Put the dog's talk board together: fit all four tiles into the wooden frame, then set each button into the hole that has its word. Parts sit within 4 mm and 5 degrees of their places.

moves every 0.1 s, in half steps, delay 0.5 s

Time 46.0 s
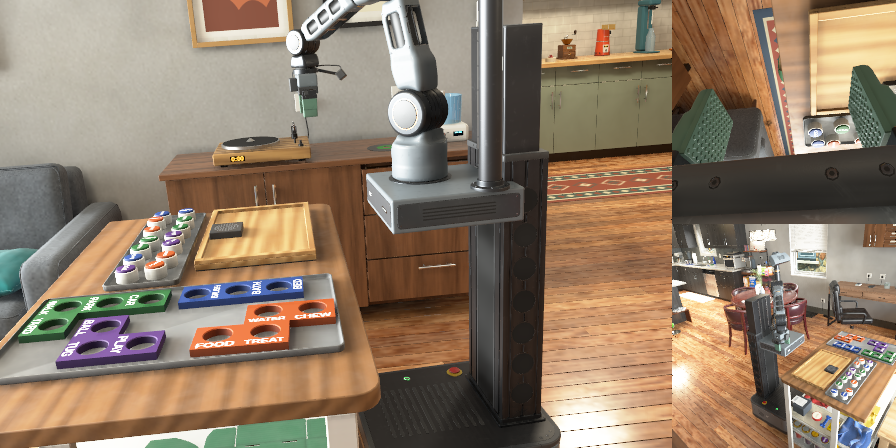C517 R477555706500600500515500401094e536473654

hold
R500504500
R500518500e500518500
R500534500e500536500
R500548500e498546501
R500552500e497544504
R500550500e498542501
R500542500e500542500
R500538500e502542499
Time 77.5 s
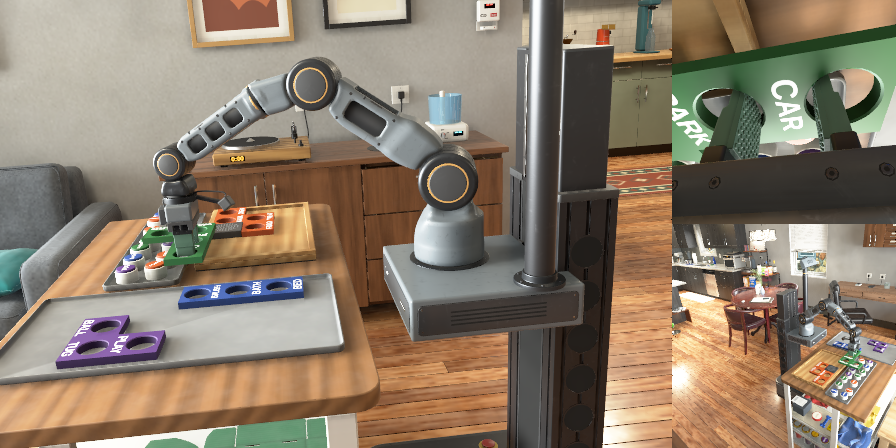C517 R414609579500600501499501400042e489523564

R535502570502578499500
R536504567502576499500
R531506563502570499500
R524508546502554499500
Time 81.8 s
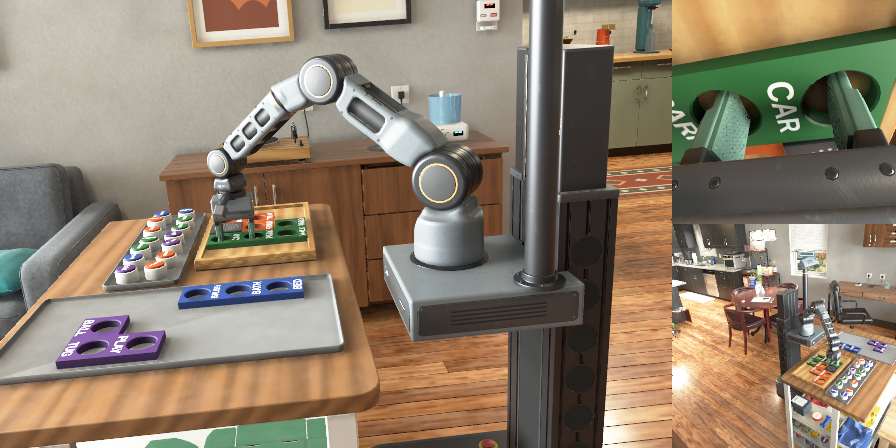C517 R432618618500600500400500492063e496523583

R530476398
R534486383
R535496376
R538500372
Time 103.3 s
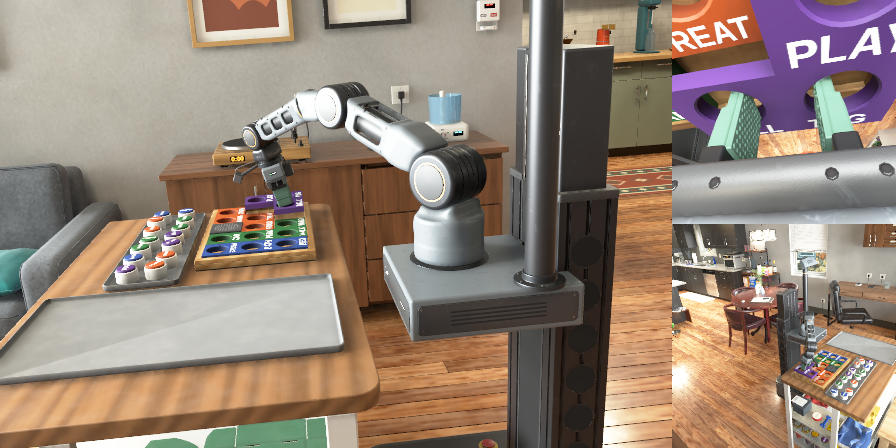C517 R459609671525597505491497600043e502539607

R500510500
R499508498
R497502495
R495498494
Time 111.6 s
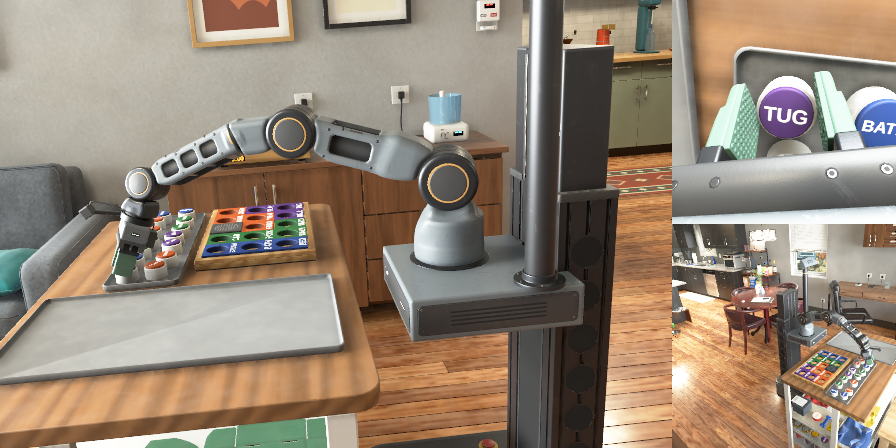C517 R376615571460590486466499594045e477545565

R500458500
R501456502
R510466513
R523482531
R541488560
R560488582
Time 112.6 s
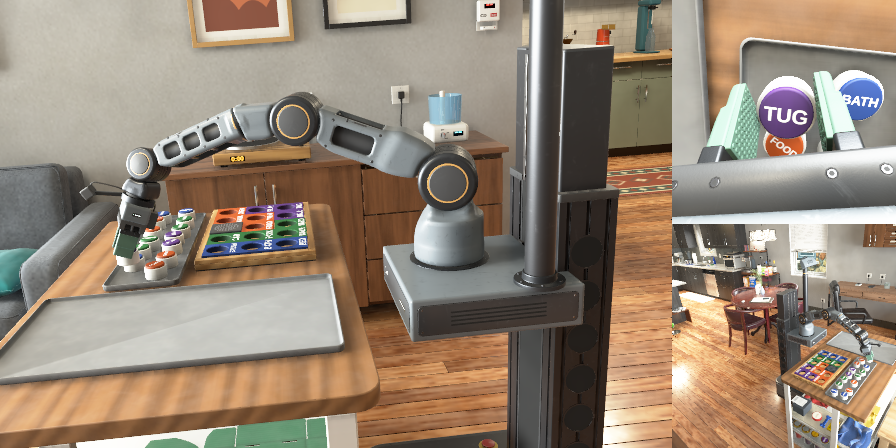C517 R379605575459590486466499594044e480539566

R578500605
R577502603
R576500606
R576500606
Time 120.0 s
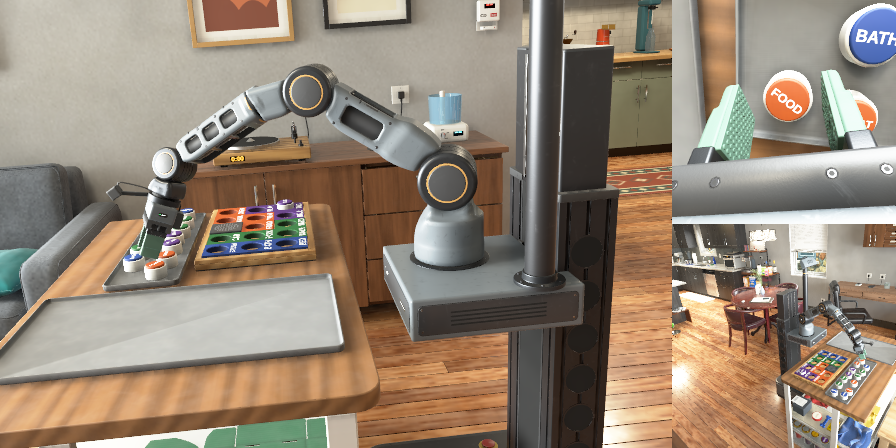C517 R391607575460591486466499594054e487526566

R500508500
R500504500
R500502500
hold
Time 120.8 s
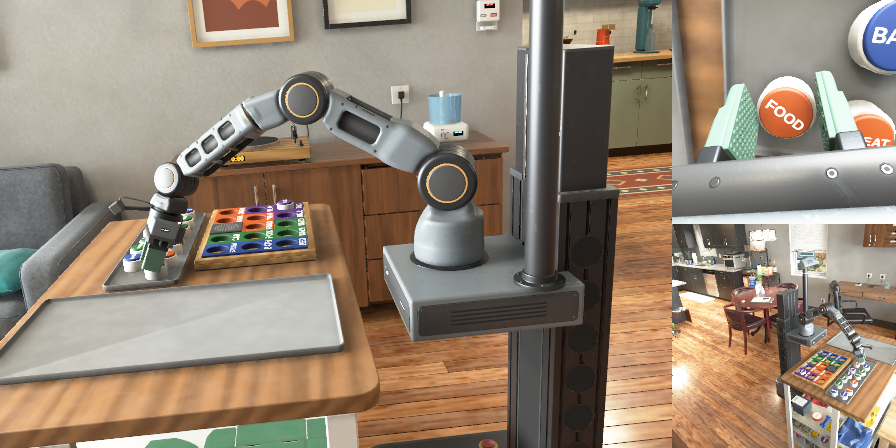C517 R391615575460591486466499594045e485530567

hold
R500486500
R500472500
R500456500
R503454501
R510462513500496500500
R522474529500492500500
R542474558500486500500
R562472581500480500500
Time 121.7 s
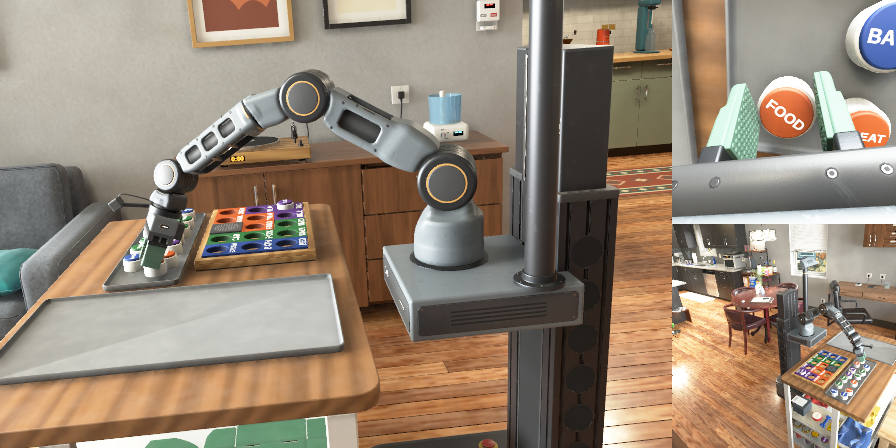C517 R391612575460591486466499594045e485529567

R576482597499476498500
R581494603499474498500
R579500604499474498500
R579500604500472500500
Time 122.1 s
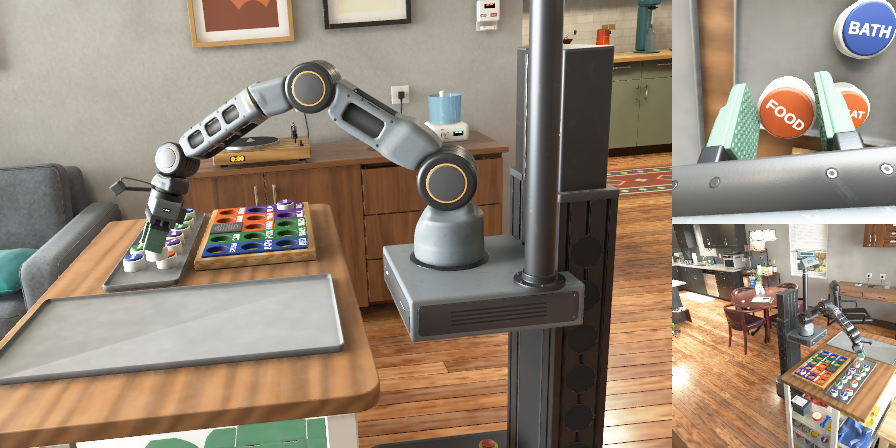C517 R393604578460591485463499593045e489524568

R582500605500472500500
R581502603502474499500
R578506601502476499500
R572512594501476497500
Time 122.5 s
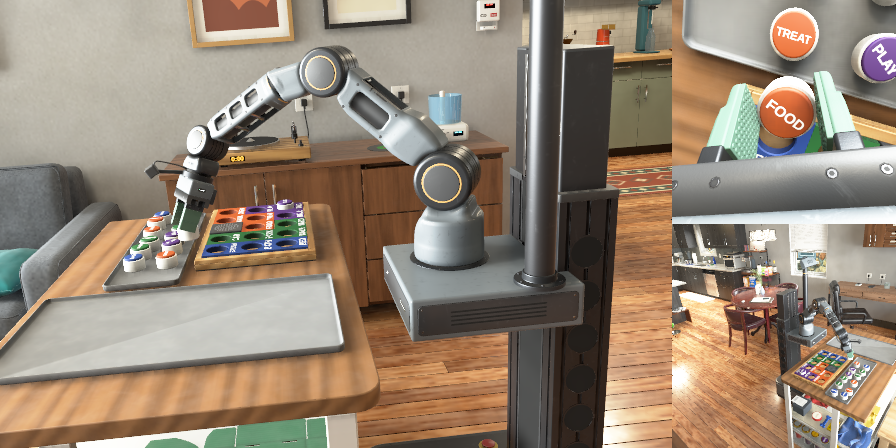C517 R409600597464591478448500585045e497518577

R555512571499482498500
R533510542500490500500
R514504520502494499500
hold
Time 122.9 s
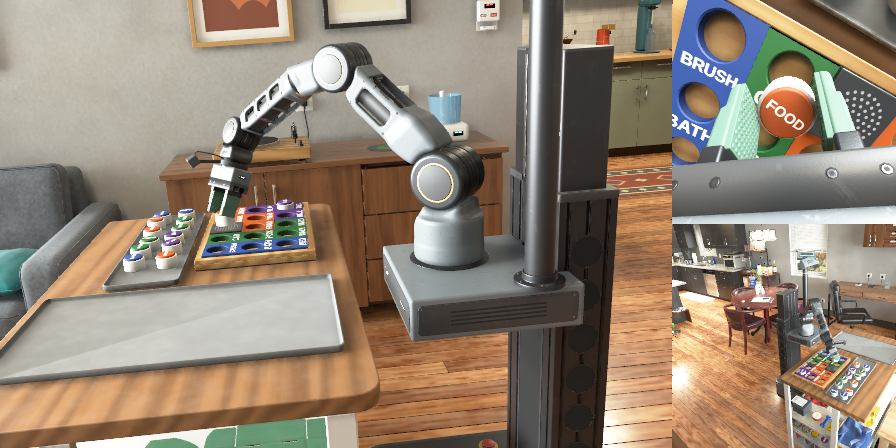C517 R427600620469591472432499573045e504518588

hold
R499500498
hold
hold
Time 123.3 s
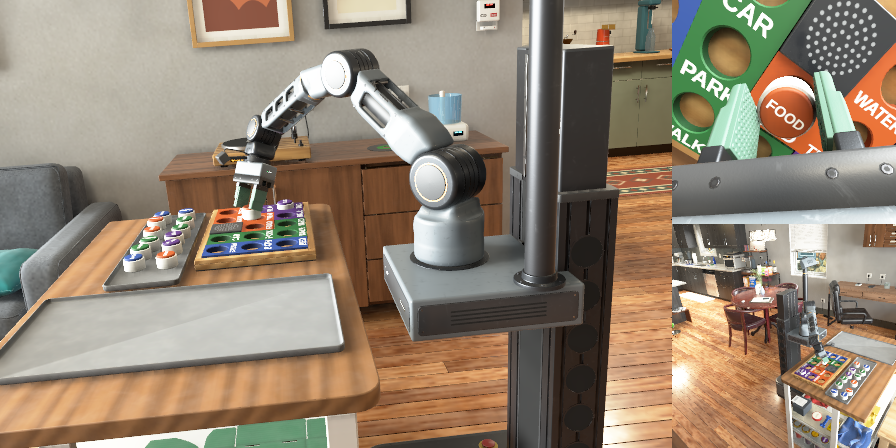C517 R439602635473591468423500564045e507522597

hold
R499500498
hold
hold
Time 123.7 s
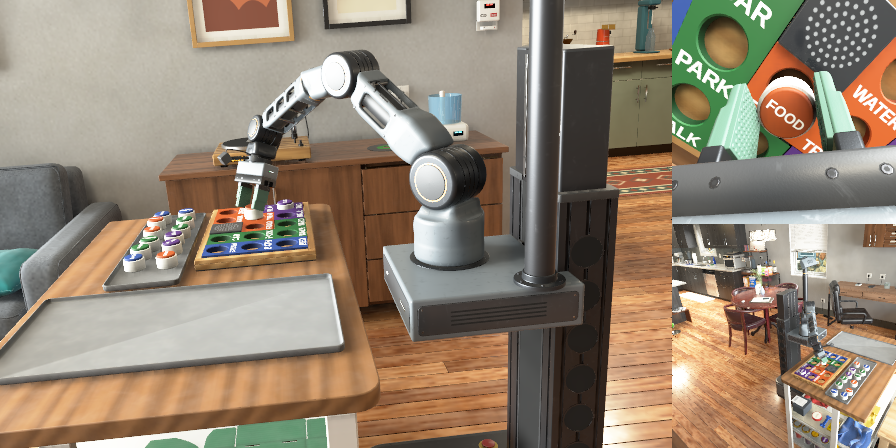C517 R439603636474591468422500563045e507522597

hold
R500518500
R500536500501500502500
R500540500
R500532500
R500522500
R500514500500500500510
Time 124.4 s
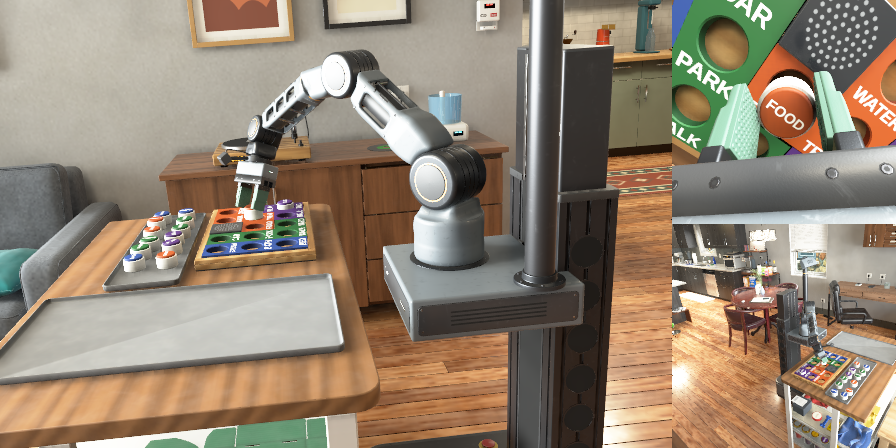C517 R439603636474591468422500563045e507522597

hold
hold
hold
hold
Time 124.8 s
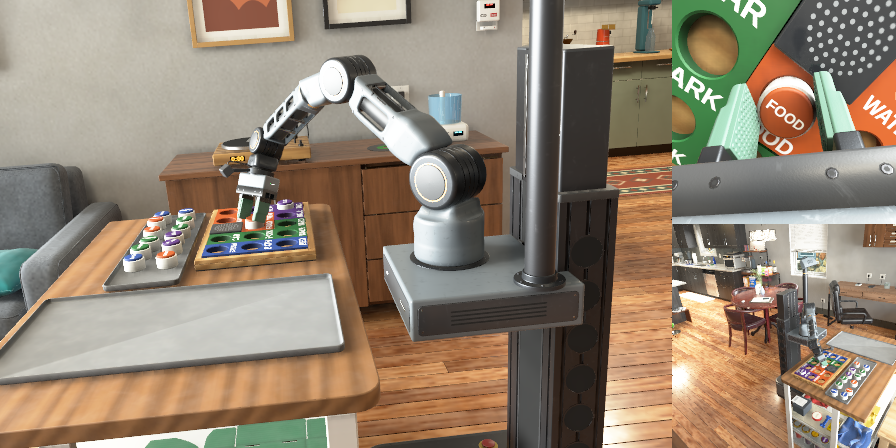C517 R439611636473591468422499563045e505525599

hold
R500480500
R500458500
R507438501
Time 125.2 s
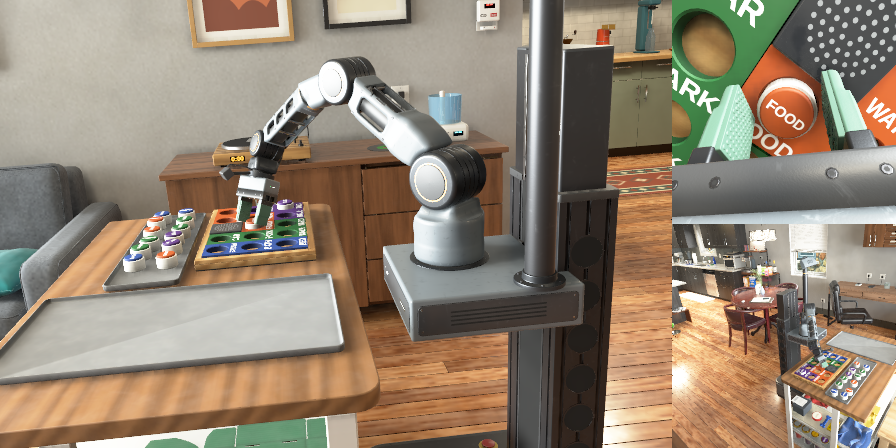C517 R439612636473591468422499563055e505525599

R514426502
R523424502
R525432502
R525450502
R523470502
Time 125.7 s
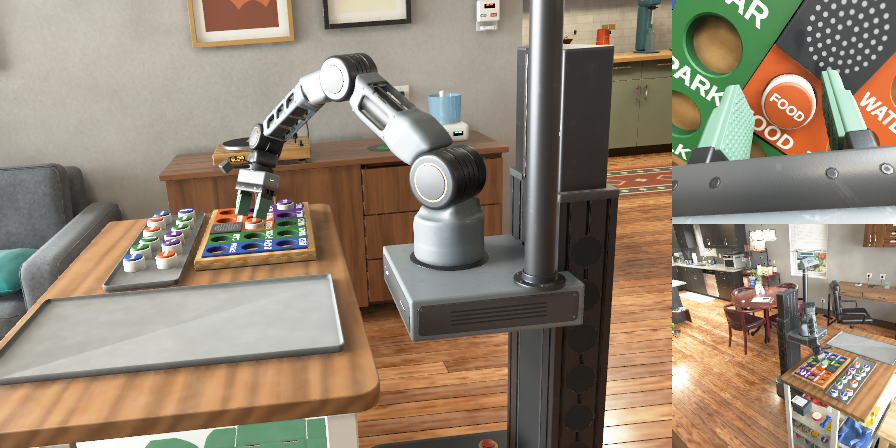C517 R439606636473591468422499563055e506524598

R514486502
hold
hold
hold
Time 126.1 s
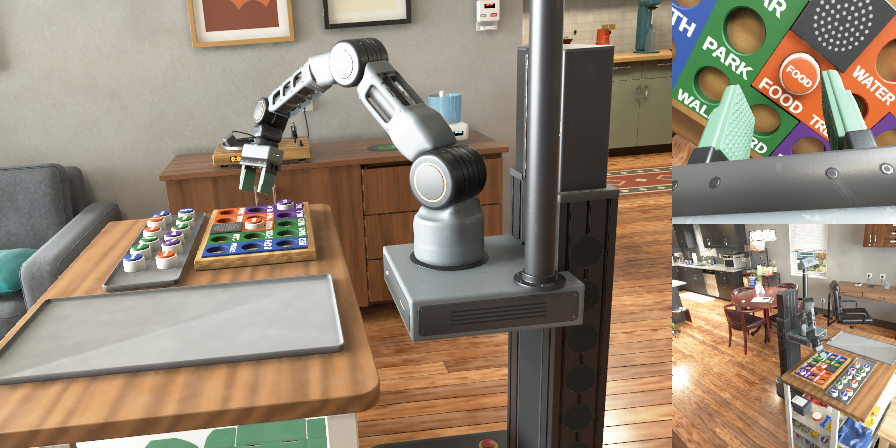C517 R444591637473591468422499563055e511516595

hold
B498500497
B492500490
B484500480
R504498503 B475501469
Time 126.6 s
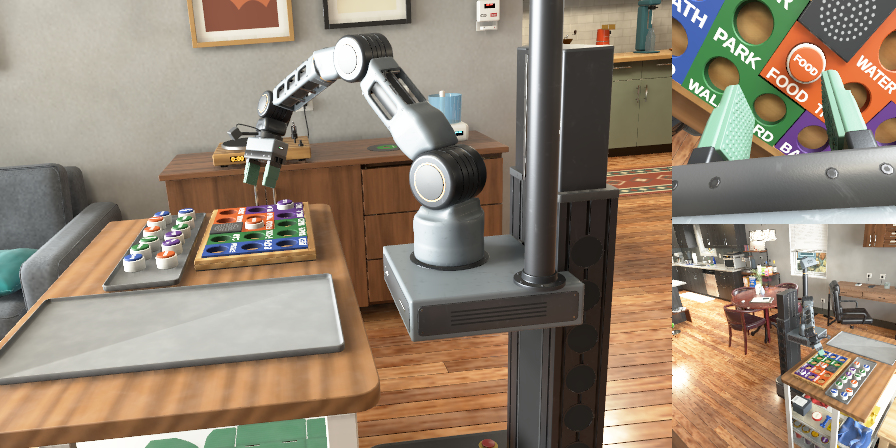C517 R447588637473591468422499563055e514514593

R504500503500502500500 B466501459
B458502450
B452502443
B447503437
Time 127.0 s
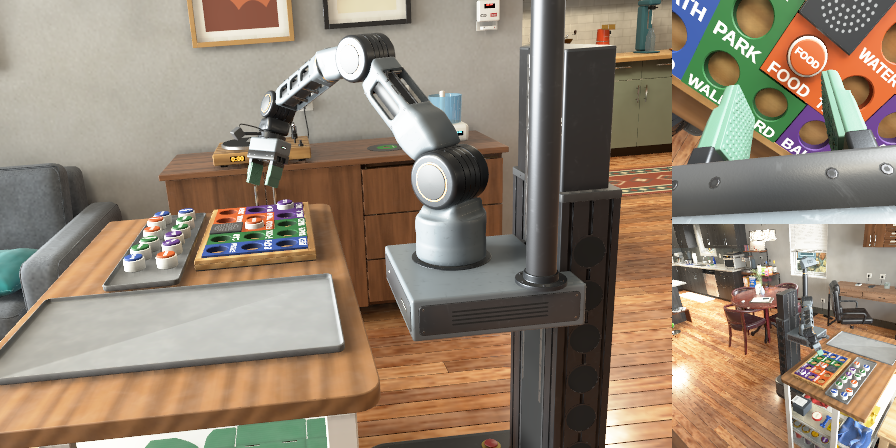C517 R450588639473591469423499564055e515514594

R502498499 B442504432
R503498501 B437505425
B436505424
B433505422
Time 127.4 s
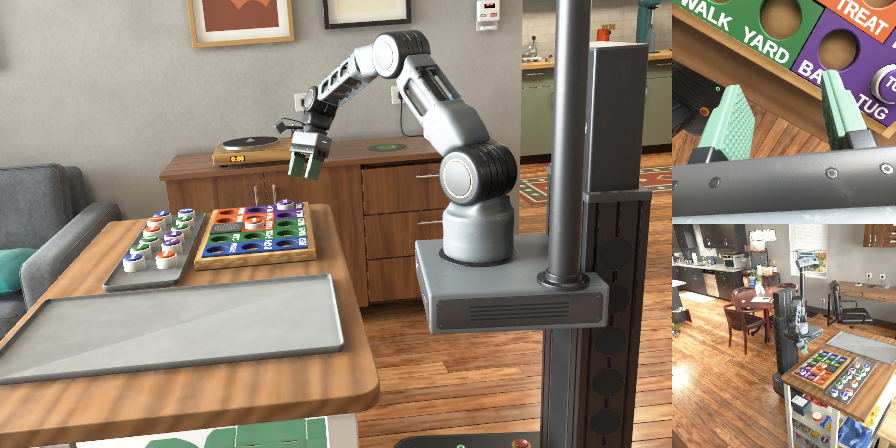C517 R478588654469591473433499574055e534514600

B433505422
B432505421
B434505423
B437505427
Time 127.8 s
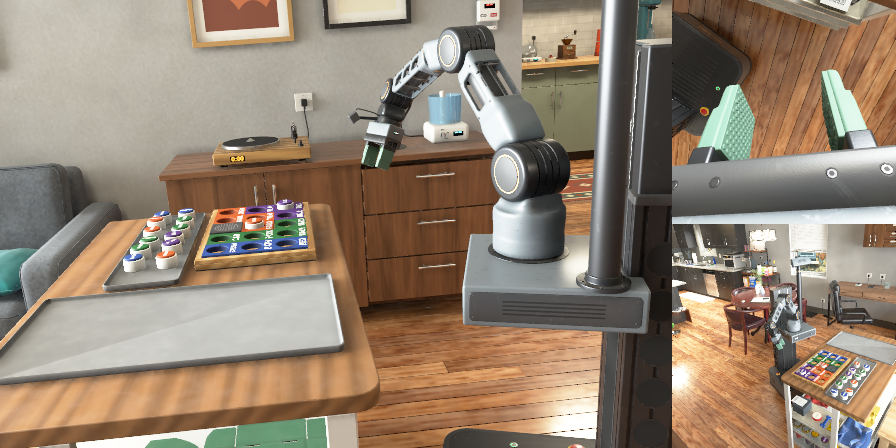C517 R527588671464591480450499587055e569514606

B442504433
B448504440
B453503446
B460503454
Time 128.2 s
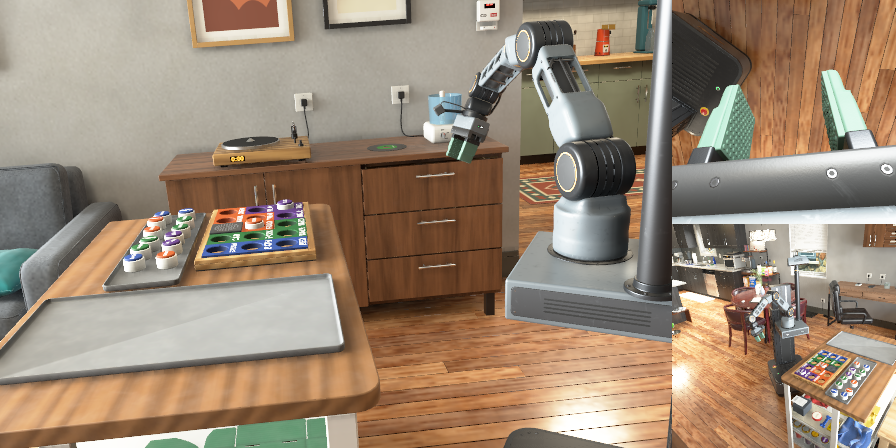C517 R585588675460591489472499596055e610514603

R496500500 B467502463
B476501473
B484501483
R496502500 B493501492
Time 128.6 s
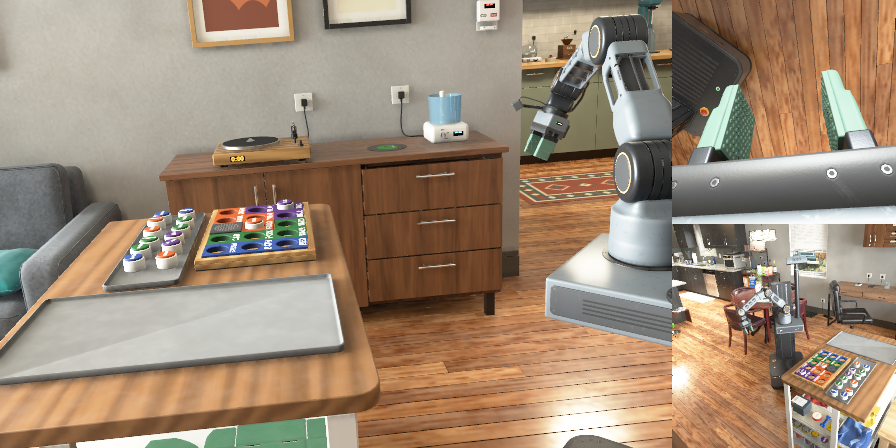C517 R634588669458591498493499600055e644514592

B503501492
B514501485
R499500503 B526500470
R501500502 B537499454
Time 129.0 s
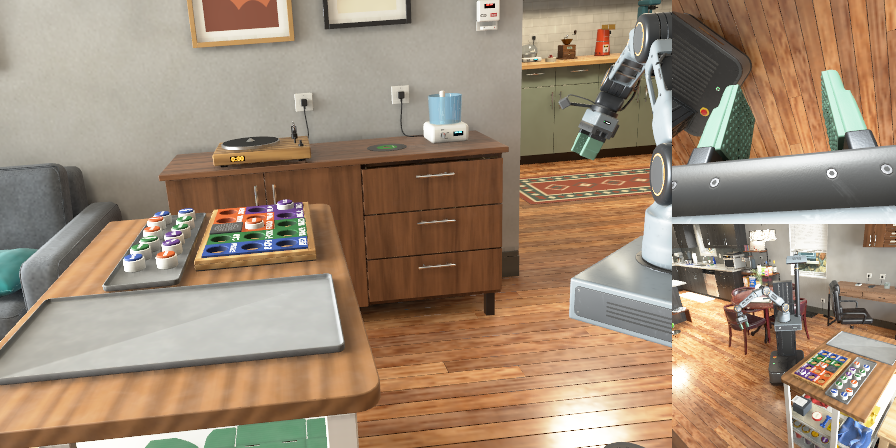C517 R658588661458591502503499600055e663514582

B546498443
R503502501 B553497437
B559496432
R503500501 B565495427
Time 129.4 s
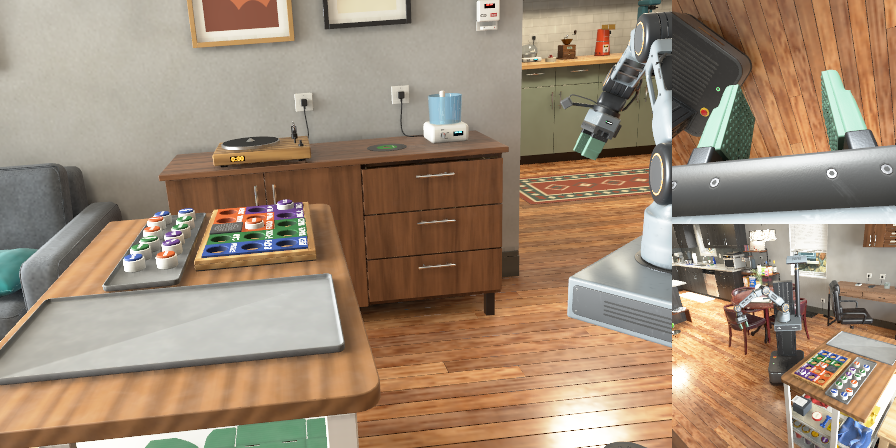C517 R658588663458591503505499600055e663514582

B567495427
B566495429
B565495430
B561495435
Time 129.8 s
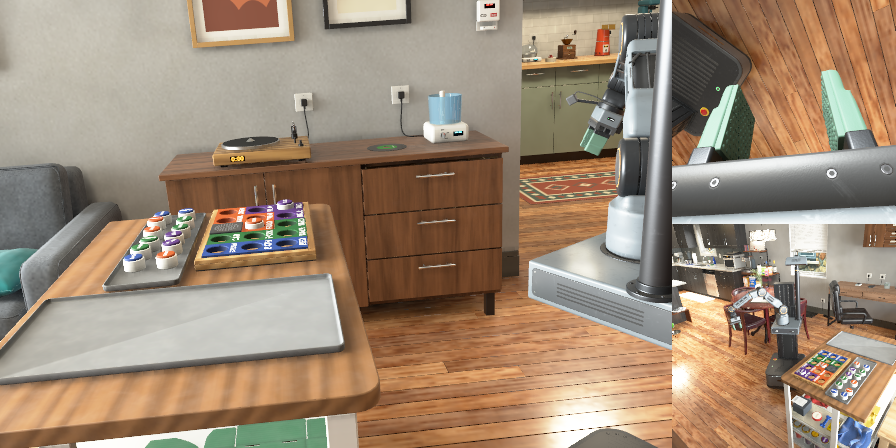C517 R668588678460591509520499598055e661514596

B556496442
B548496452
B539497462
R499498498 B528498474
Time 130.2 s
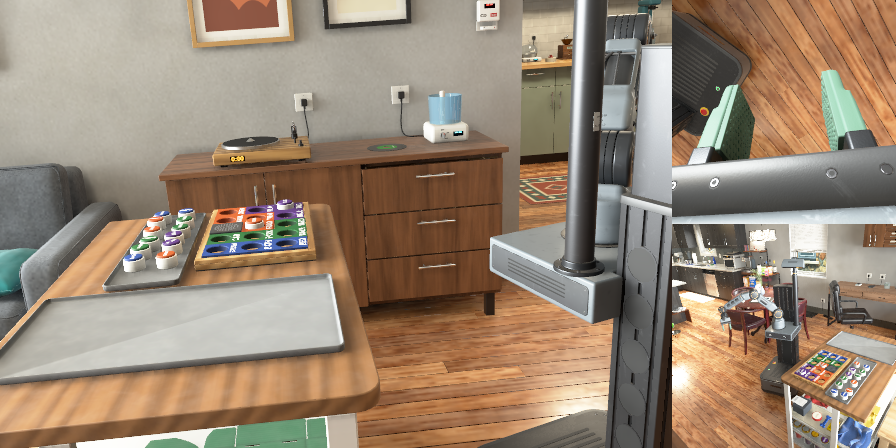C517 R685588697462591517540499591055e661514618

R497498499 B517498487
R496500502
B502498505
B504498511
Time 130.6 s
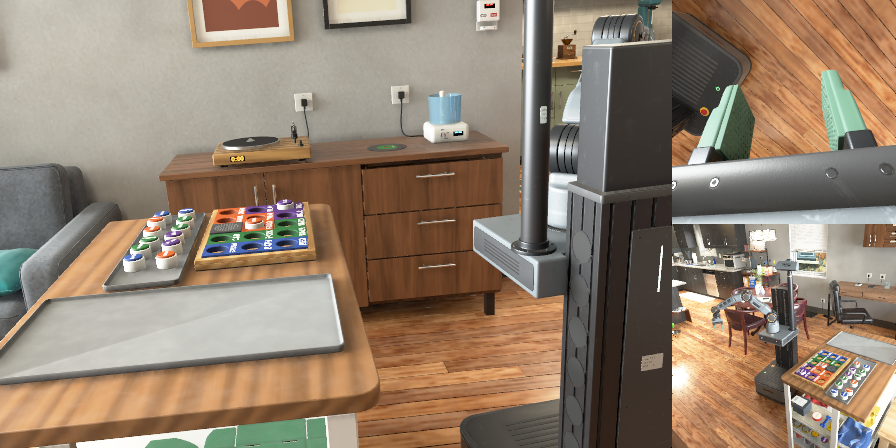C517 R701589709466591523555499583055e664514637

B509499518
B512499527
R498500501500498500500 B516499536
B519499543
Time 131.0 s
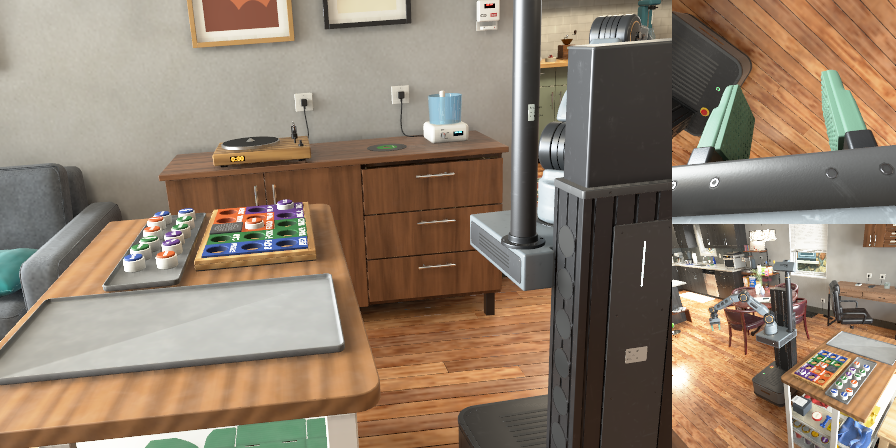C517 R704588713467591525558499581055e665514643

B521500551
R498500501 B524500560
B527501566
B530501572
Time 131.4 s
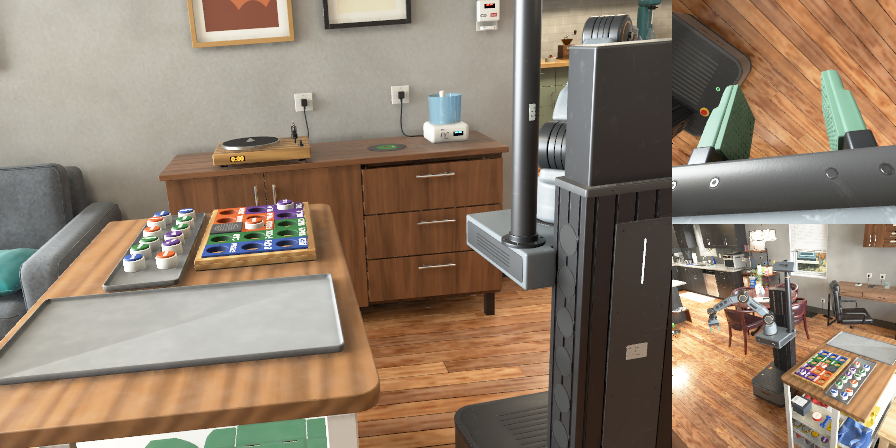C517 R696588721465591523554499584055e662514648

B532502577
B534502581
R498500501 B536503586
B537503588
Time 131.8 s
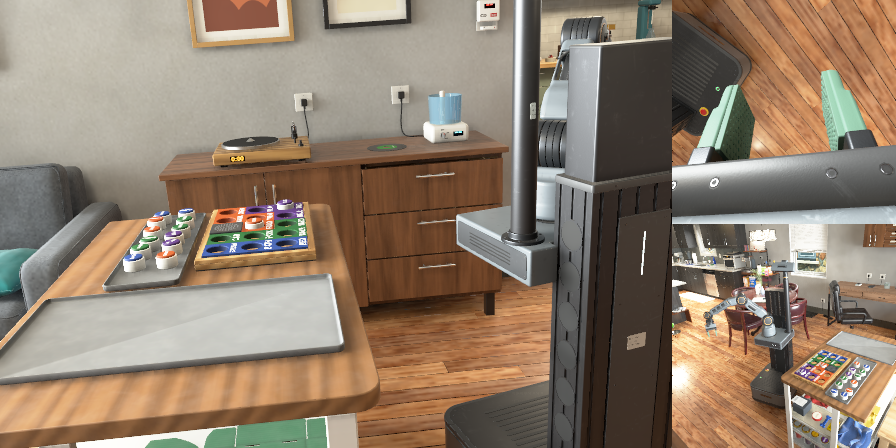C517 R676588738462591518541499591055e653514660

B538504590
B540504591
R497500499 B540504591
B541505590
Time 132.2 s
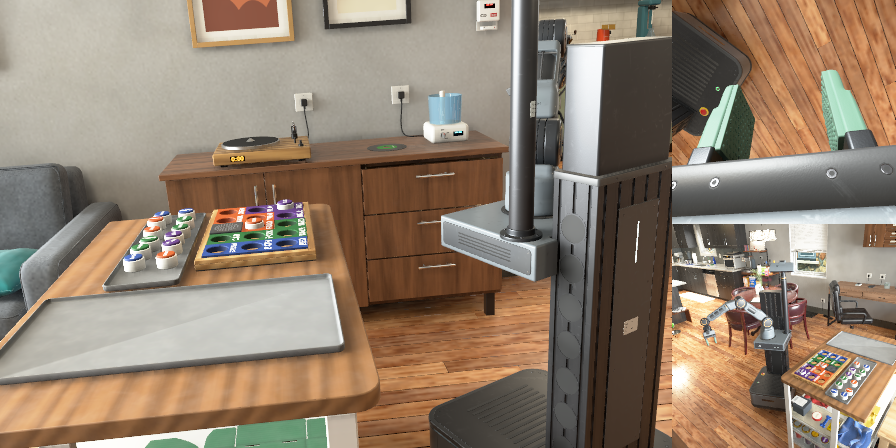C517 R641588758460591510522499598055e635514676

B540505591
B540505587
B539505583
B539504581
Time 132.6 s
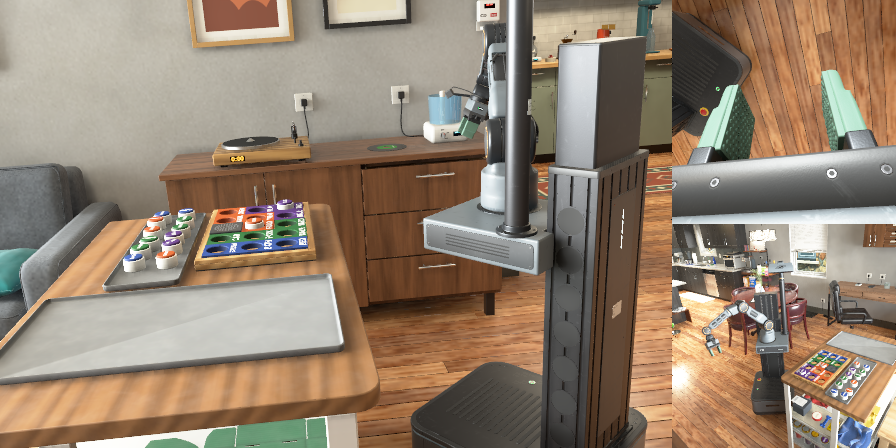C517 R595588771458591499497499600055e609514690

R500500500 B537504576
B536504573
B535504571
B532503565
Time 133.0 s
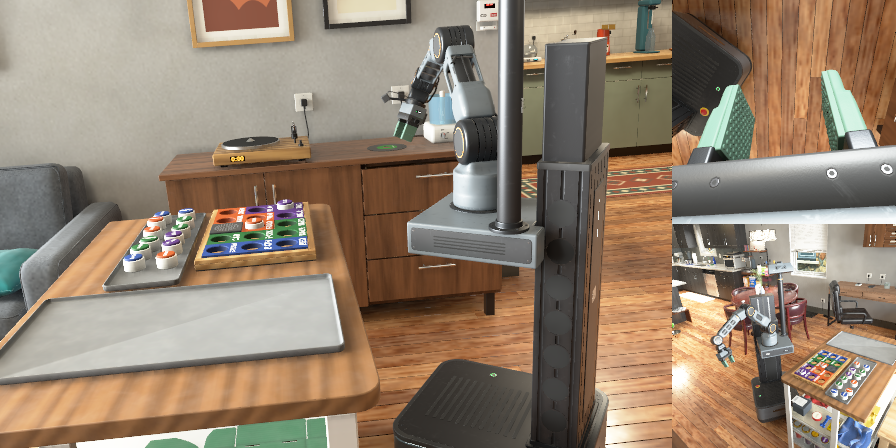C517 R543588772460591488470499595055e579514698

B530503559
B527503556
R500500500 B524503550
B522503544
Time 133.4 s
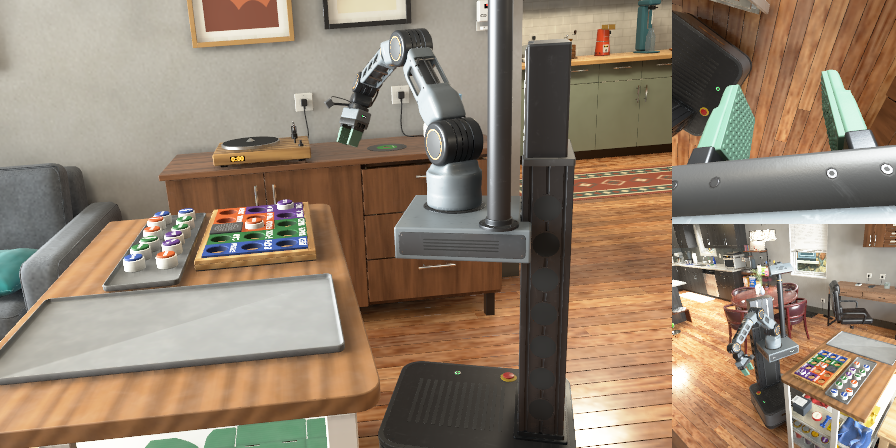C517 R498588761464591479448499586055e550514698

B519502538
B516502530
R503498501 B513502525
R501500502 B509502519
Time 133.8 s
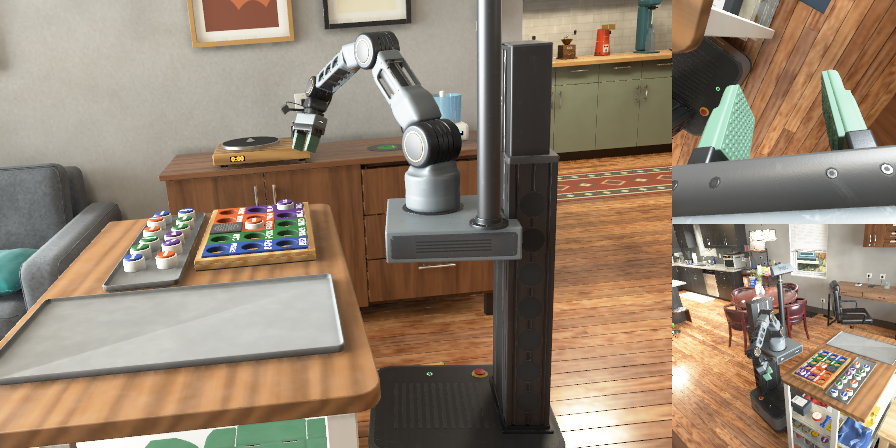C517 R466589746469591473433499575055e527514693

R501500502 B506502512
R504500503 B502502506
hold
hold
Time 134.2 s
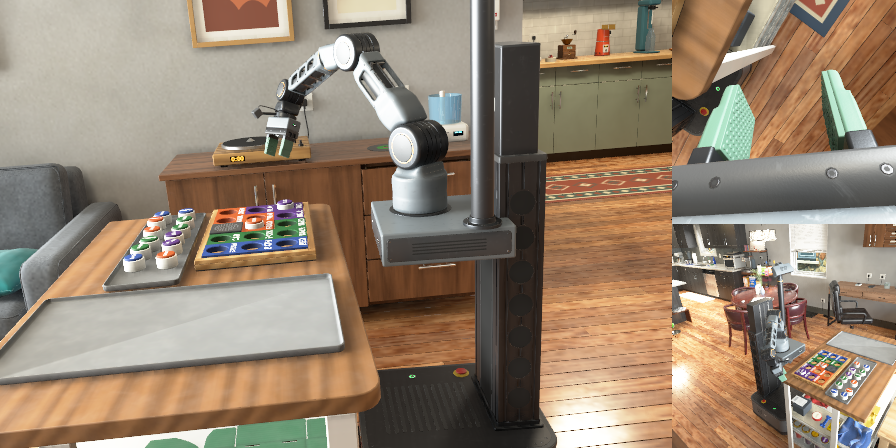C517 R447588734472591470425499567055e513514688

hold
R491504485500498500500 B500500500
R480508465502496499503
R462514436502492499500
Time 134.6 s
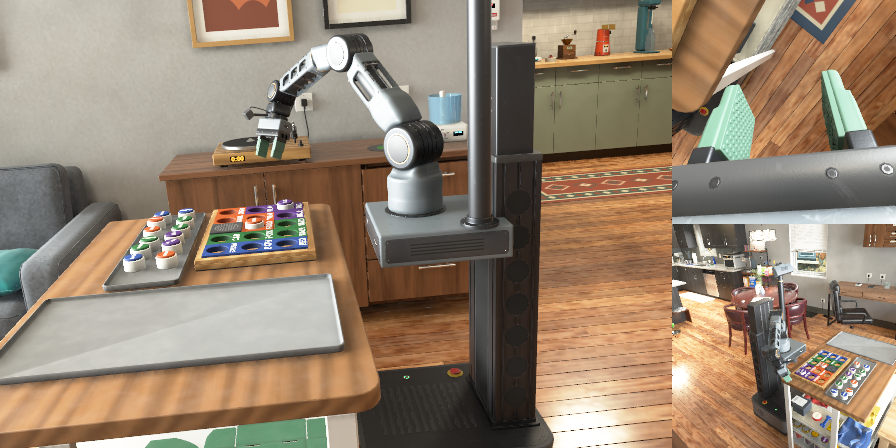C517 R443589731473591469424499565055e509514686

R448518412504488498500
R439522398503486496500
R437522393503484496500
R436522395504484498500
